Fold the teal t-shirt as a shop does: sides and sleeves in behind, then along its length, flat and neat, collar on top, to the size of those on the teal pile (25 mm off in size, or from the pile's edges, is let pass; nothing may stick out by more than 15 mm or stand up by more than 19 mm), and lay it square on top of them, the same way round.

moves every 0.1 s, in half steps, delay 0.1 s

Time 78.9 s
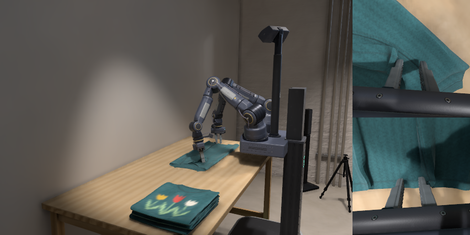C509 R585651844506600497411507546025e591532798 L543649713522597488506487401029e563528748

R513464493502510501504 L495460493502488504500
R512470492502514501500e514476486 L488462496502482504500
R513468490502518501500e517474485 L485458496501476506500
R516462487502520501500 L483452496499474507500
R517458485500520500500 L483448496499472507503
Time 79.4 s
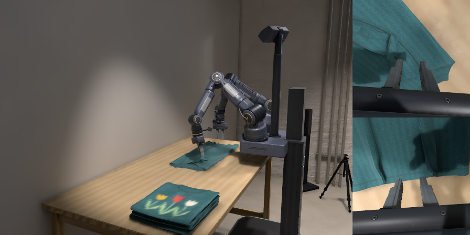C509 R588640842503600498418504558029e597522793 L539636711518598493524489403029e569518746

R518456487500522500500 L481444495499470507500
R520454485502524501504 L478442495501468508504
R518454484502526501500 L478440495500466510500
R519452482502526501500 L477438494500466510505
R520452485502526501500 L477438494501466508500
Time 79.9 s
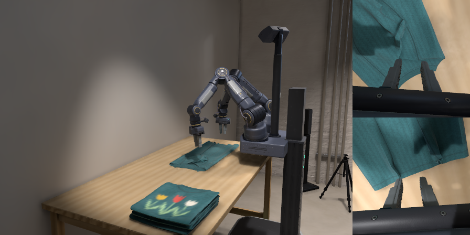C509 R592629838502600498432503573029e603516786 L534623710512599497549492413034e575513745

R520452485502526501503 L477438494501466508500
R520454485502524501500 L479440494498468509500
R518456484500522500500 L479442494498470509500
R516458487500522500500 L481448495499470507500
R516462487502520501500 L481450495501472506503
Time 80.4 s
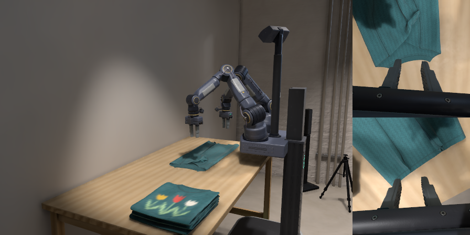C509 R597617834501600499449501586034e610510776 L528607709505600500573496432034e581509745

R514466488502518501500 L485456496501476506500
R513470490500516500500 L487462497501480506500
R509480495500510500500 L491474498499486504500
R505492497500504500500
hold
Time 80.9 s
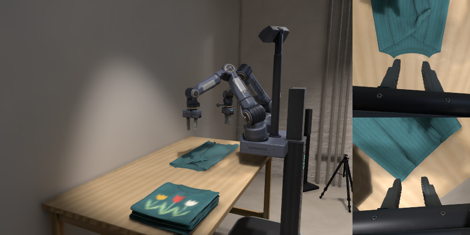C509 R600610832500600500462500592034e616507769 L524597708500600500584500446037e584508746

hold
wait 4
R502500501
R503500502
hold
hold
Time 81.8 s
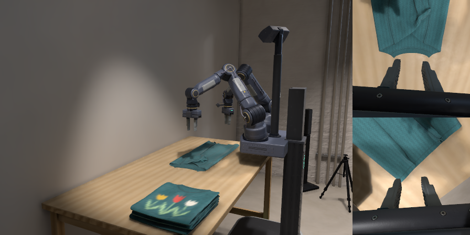C509 R600610832500600500462500592034e616508769 L524598708500600500584500446037e584508746

L504502501502500501496
L511516506502496501500
L518534512500490500491
L523550519500486500500
L528558522500484500495
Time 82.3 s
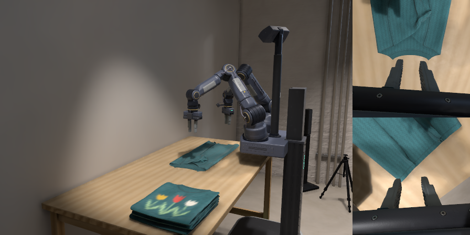C509 R600610832500600500462500592034e616508769 L526601709500600500586500449028e584508748

L532566523500482500500
L534570525500480500494
L536574526500480500500
L536574526500480500495
L536574526500480500500
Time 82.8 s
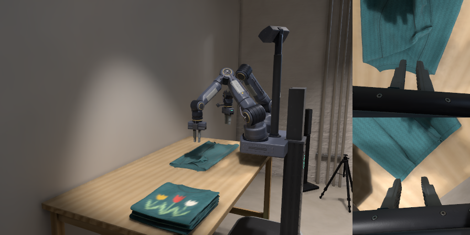C509 R600610832500600500462500592034e616508769 L533620716500600500593500464017e583515755

L534572525500480500497
L532568523500482500500
L531564522500484500500e487536523
L526554518502486501500e489532520
L522544515502488501500e489526514
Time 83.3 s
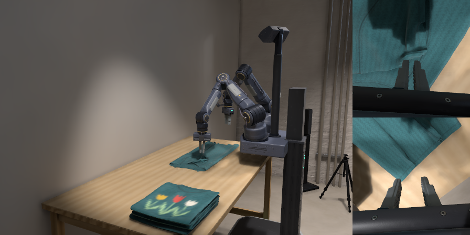C509 R600610832500600500462500592034e616507769 L542639722500600500598500481008e580524761

L514540508500492500500e484524507
L506540505500498500503
L503532502500500500503
L503522500500500500497
L504514498
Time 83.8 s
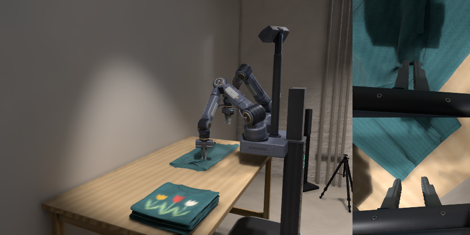C509 R600610832500600500462500592034e616507769 L545650724500600500599500487008e575530763

L505510497
L508504496
L511500496500500500507
L511500496
L512500494
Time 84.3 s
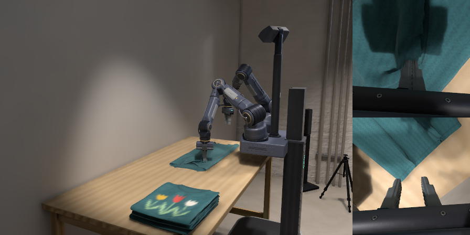C509 R600610832500600500462500592034e616507769 L546653724500600500599500487000e574532762

L515500494
L515500494
L512500497
L511498496
L508498496
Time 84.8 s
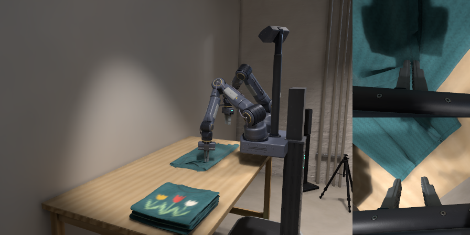C509 R600610832500600500462500592034e616507769 L549653723500600500599500487004e573531762

L507498495
L505494497
L504484498500500500506
L500466503500496500500
L496450505500492500513e536468503
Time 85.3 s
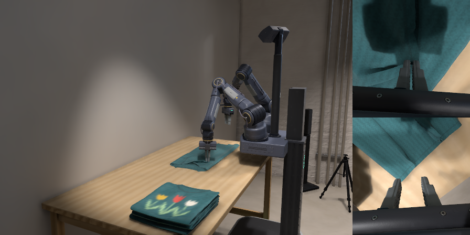C509 R600610832500600500462500592034e616507769 L550650722500600500599500487004e576527761

L486432504502492501500e546464503
L478422502500492500514e547464502
L472418500500490500500e547466502
L474424500500490500500e542476503
L484452500e527504517
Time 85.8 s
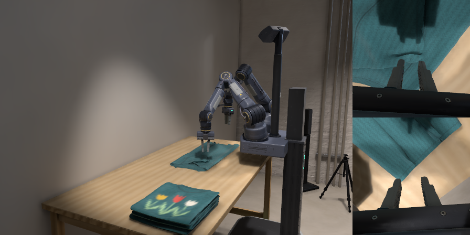C509 R600610832500600500462500592034e616508769 L545631723500600501600500496023e588518761

Le514532534
Le507548542
Le507550542
L498492499500498500506e509552540
L488462498500496500500e514544534
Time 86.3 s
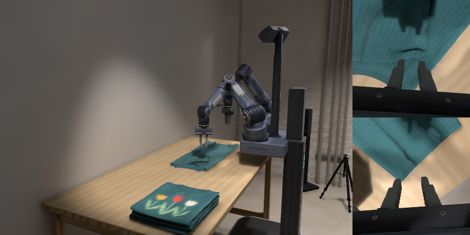C509 R600610832500600500462500592034e616507769 L544627723500600500600500497023e591529771

L479432501500492500513e516532525
L473418502500490500500e511528519
L477426500500492500500e502528514
L486454499e497518507
hold
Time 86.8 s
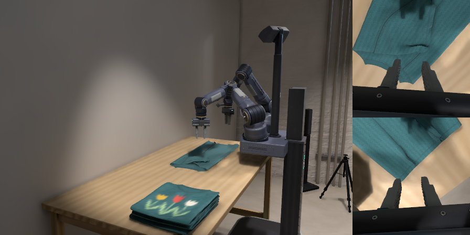C509 R600610832500600500462500592034e616507769 L538611723500600500600500504036e594536776

hold
hold
hold
R501500498
R498506499499500502500
R497516498498502503500e495496522
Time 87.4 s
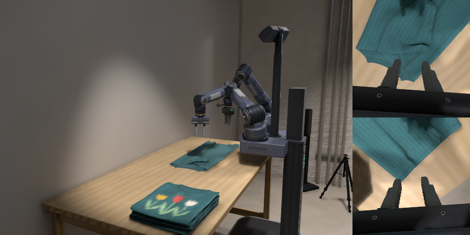C509 R600610832500600500462500592034e615507769 L538610723500600500600500504036e593536776

R494526498495504506500e495494532
R494532495494504508500e493496538
R492538494494506508500e491496544
R491540493493508509500e492494552
R490544490491510511500e494494562
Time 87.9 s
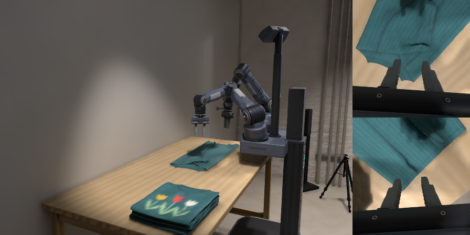C509 R597619831494600495465502594034e614506777 L538610723500600500600500504036e593536776

R489546488491514511500e496494569
R487544487493516512500e500494574
R490542487493518512500e506494576
R491538485493520512500e512496581
R491532485494522513500e519496582
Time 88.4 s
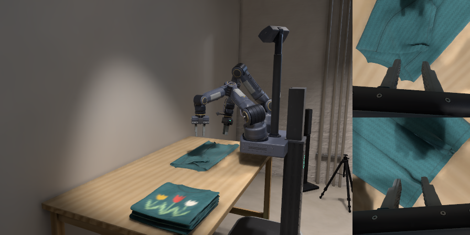C509 R594632828482598489480507598034e614505800 L538610723500600500600500504036e593536776

R493524487496524512500e525496584
R497518488497526507500e531498583
R502512491496528505500e537500581
R508508493498528503500e541502577
R514502496498526499500e546502570
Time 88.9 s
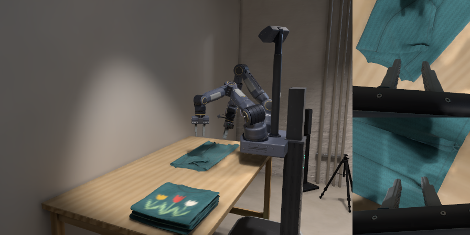C509 R593637825473596491502509600034e621504817 L538610723500600500600500504036e593536776

R521496496498526496500e553502565
R525492497499528494500e557502561
R531488497501526493500e556502552
R535484498500522490500e557500543
R538482497500520487500e558500536
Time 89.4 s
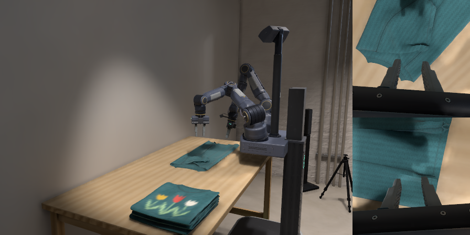C509 R600635825477597498528509596034e638504836 L538610723500600500600500504036e593536776

R542480495498518486500e556500529
R543480494500514487500e551500523
R541480494500512487500e547500518
R541480494500510487500e544500512
R538480494500508487500e539498508
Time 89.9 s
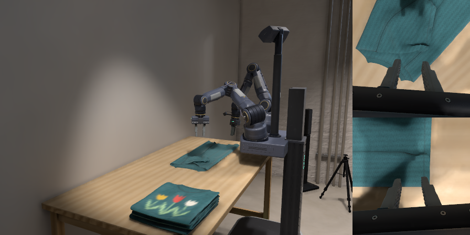C509 R609630824488599500540505591034e650504841 L538610723500600500600500504036e593536776

R535482495500508487500e533498506
R532484495499506489500e527498504
R528486494499504492500e522498502
R522488495501504493500e516498500
R514492496e510500500
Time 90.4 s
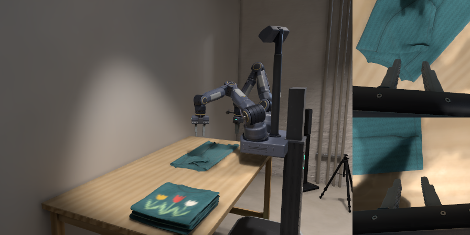C509 R618625823499600500546501589034e660502841 L538610723500600500600500504036e593536776

R508496496500500497500e504502501
hold
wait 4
R500498497
hold
R501498496
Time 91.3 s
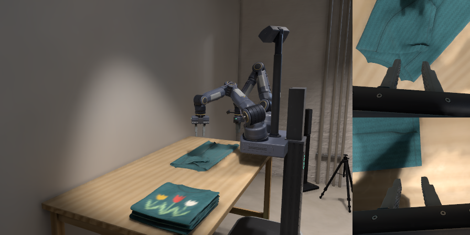C509 R619625823500600500546500589034e660503841 L538610723500600500600500504036e593536776

hold
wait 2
L503500500
L503506502501500498500
L506512505505500497500
L508518509507502495500
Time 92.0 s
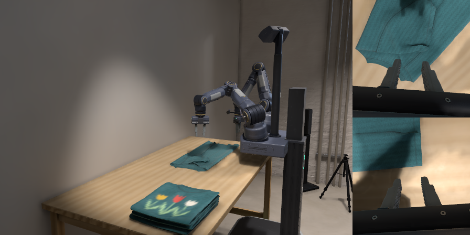C509 R619625823500600500546500589034e660502841 L538611724501600501600499504036e593536776

L513522513509504492500
L516526518512504492500
L521532522515504491500
L526536528516504490500
L528538532518504487500
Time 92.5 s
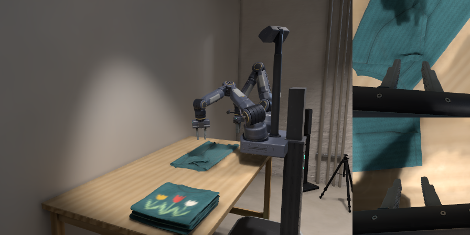C509 R619625823500600500546500589034e660502841 L541617728507599509600493501036e591536774

L531540538521506486500e478490485
L537540543524506486500e478488483
L544538548525506484500e477488481
L546536555528504484500e474492482
L549534560531504484500e472492480
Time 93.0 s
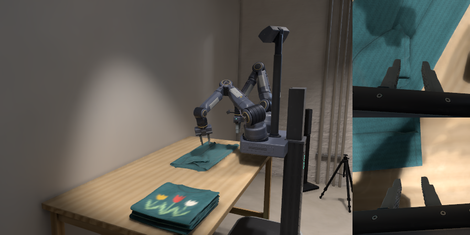C509 R619625823500600500546500589034e661503841 L550628739521594527598480493036e586534771

L554528567534504483500e471492479
L556520571534504483500e470490476
L559512573537502483500e469490475
L560504576538502484500e467492471
L555498575538500484500e462492467
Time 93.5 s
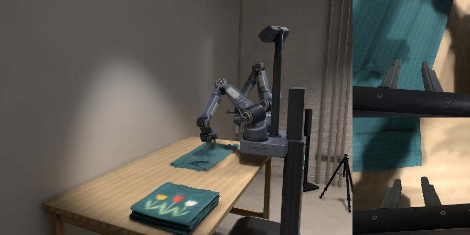C509 R619625823500600500546500589034e660502841 L565635758536577553593469482036e578531765

L551490574538500484500e456492459
L545484572538500484500e451494456
L536474570538498487500e449496449
L529464569539496490500e448498443
L522452574540496491500e449498439
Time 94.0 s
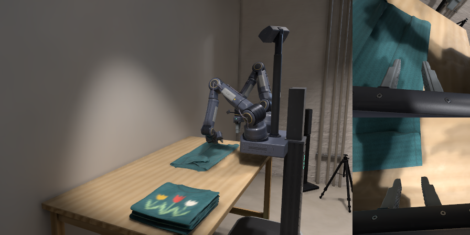C509 R619625823500600500546500589034e660502841 L578632778545549575589464471036e567530755

L515440571542494493500e453498437
L507426572543492494500e455500431
L499414568542490498500e461498430
L489412571540490501500e466500434
L472442586524488509500e473504453
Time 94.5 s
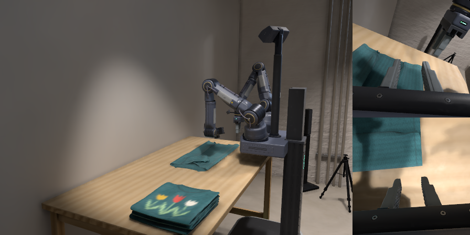C509 R619625823500600500546500589034e661502841 L581613799540511591589473464036e553529735

L452498605494486513500e488508486
L442550607468484515500e504510521
L441576593457480512500e515510542
L440576585456478511500e520510549
L438568578454474509500e524508550
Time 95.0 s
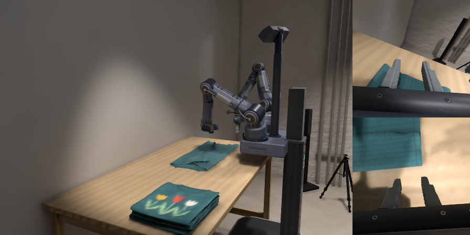C509 R619625823500600500546500589034e660502841 L569617823528525593595479477036e553531737

L439556569457470506500e525506548
L444546563458466505500e527506547
L451538555460466502500
L457528547464464500500
L463518540467464499500
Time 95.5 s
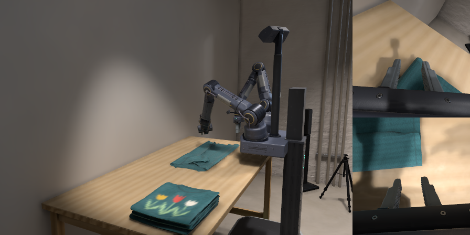C509 R619625823500600500546500589034e660502841 L554631843504559580598481510036e559534749

L473512534468464498500
L480506528470462496500
L491500521473464496500
L500494516477466494500
L507490511478466492500
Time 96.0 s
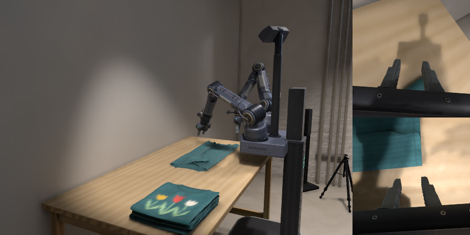C509 R619625823500600500546500589034e660502841 L548635852483579559588486545036e567536759

L512488507481468492500e524510527
L517486504481470492500
L521486499482472491500
L524482499483474489500
L527484496485476490500
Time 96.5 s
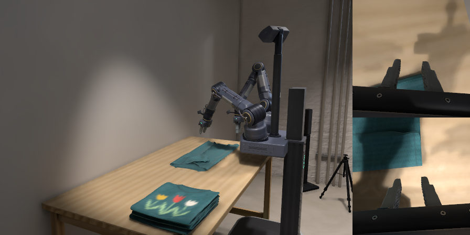C509 R619625823500600500546500589034e660502841 L552631854476591535568491572036e575538767

L528484494486480492500e516510515
L529484493486482492500e513512513
L527484491486484492500e513512513
L527486491488486493500e512508510
L525486492491488495500
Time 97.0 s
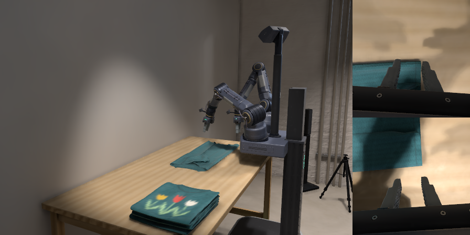C509 R619625823500600500546500589034e661502841 L559628853479596518554496584036e579540771

L519488492491488495500
L516490493494492495500
L515492494495494496500
L511494493497496498500
hold
